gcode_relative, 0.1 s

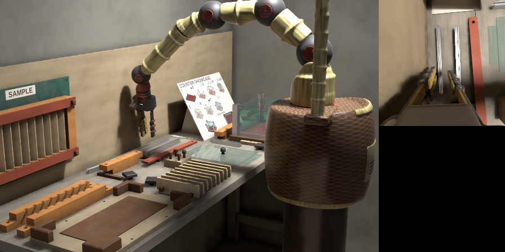R 779 -86 934, 5 -26 -96, -99 9 -7, 32. Base. Camera -380 1958 1556, 41 -88 -25, -91 -42 -1

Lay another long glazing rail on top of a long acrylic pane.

G91 G1 X1.5 Y1.9 Z-3.6
